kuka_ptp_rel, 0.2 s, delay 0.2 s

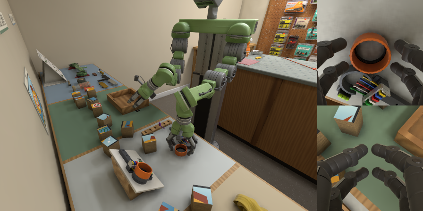R joints -25 39 34 46 79 139 -75, 674 -120 1024, 32 -64 -70, -89 -45 0, 4, tips 18 -10 146, 18 10 147, -18 10 146, -18 -10 147. L joints 1 54 26 21 136 125 -118, 697 208 910, 0 0 -100, 30 -96 0, 61, tips 18 39 147, 18 -39 147, -18 -39 146, -18 39 147. Torso joints 652. Base. Camera 1165 448 1430, -68 -54 -50, -62 79 0

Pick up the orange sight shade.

R: GRIP(4.2)
L: GRIP(44.8)
L: SET_thumb({thumb_x 0.0, thumb_y -9.2, thumb_z 0.0})
L: SET_index({index_x 0.0, index_y 8.8, index_z 0.0})
L: SET_middle({middle_x 0.0, middle_y 8.8, middle_z 0.0})
L: SET_ring({ring_x 0.0, ring_y -8.8, ring_z 0.0})
